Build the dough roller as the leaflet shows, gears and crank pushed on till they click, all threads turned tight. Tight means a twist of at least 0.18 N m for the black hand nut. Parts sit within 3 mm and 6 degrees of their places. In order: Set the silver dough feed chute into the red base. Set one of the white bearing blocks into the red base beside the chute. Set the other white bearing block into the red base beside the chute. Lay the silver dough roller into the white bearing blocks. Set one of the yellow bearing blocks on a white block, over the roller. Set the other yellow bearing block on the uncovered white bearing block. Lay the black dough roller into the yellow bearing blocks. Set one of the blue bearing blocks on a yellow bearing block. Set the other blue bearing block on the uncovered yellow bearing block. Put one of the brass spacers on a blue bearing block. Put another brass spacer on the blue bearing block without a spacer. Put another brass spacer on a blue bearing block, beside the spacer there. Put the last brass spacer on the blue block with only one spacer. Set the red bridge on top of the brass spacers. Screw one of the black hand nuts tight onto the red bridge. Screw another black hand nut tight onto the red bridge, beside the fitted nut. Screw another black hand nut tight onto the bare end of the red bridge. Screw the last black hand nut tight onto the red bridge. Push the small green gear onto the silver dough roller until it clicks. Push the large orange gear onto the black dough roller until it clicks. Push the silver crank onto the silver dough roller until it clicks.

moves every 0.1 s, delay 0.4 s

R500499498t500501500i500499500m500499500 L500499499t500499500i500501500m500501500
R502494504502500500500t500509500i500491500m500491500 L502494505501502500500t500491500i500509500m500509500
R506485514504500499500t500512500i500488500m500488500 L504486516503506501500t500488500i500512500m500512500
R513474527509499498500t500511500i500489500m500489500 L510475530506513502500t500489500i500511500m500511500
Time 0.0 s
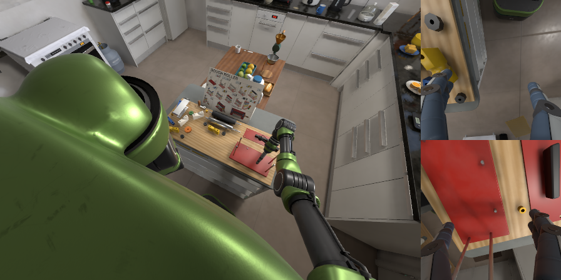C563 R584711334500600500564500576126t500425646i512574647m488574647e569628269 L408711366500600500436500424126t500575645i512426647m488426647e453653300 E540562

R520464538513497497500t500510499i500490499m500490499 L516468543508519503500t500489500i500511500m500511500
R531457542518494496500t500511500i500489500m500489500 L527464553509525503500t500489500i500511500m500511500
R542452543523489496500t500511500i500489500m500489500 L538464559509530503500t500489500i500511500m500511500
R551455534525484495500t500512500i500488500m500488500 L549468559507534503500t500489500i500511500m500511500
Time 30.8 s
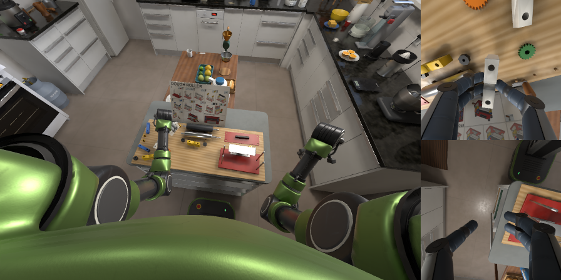C563 R621667314500600500401500483046t500468645i512531647m488531647e563656249 L434703379520597515419508558015t500515644i512483646m488483646e443653275 E508562

L548470482507471466500
L552472479506470465500
L554475478503469464500
L557477476501468464500
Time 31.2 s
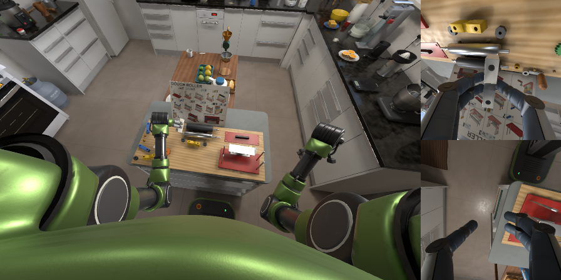C563 R621667315500600500401500483046t500468645i512531647m488531647e563655249 L447690376544580540411533532015t500515644i512483646m488483647e444656265 E508562

L559479476498468463500
L561481475496467463500
L562483474493466463500
L562484473490466463500
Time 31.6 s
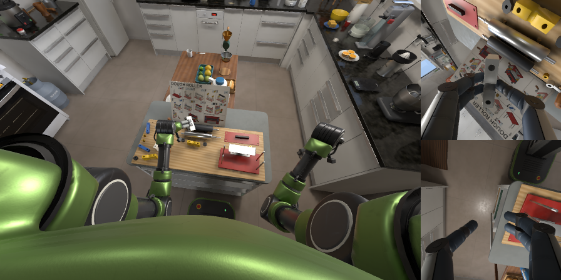C563 R621667315500600500401500483046t500468645i512531647m488531647e563655249 L465681370554557563425566505015t500515644i512483646m488483647e445657252 E508562

L563486473488466464500
L563488473485467465500
L564489472482467467500
L564490472479467469500
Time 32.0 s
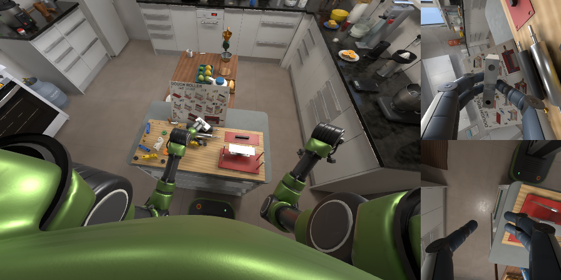C563 R621667315500600500401500483046t500468645i512531647m488531647e563655250 L486674362545539580462590477015t500515644i512483647m488483647e442656242 E508562

L564491472477468471500
L564493472475468472500
L563494471473469475500
L562495471471470477500
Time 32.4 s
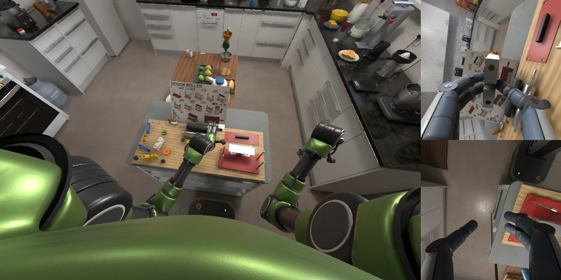C563 R621667315500600500401500483046t500468645i512531647m488531647e563655250 L507670353526540588513589456015t500515644i512483647m488483647e440657245 E508562

L559497472469471480500
L557498473469472481500
L553500474468473484500
L550501474467475487500
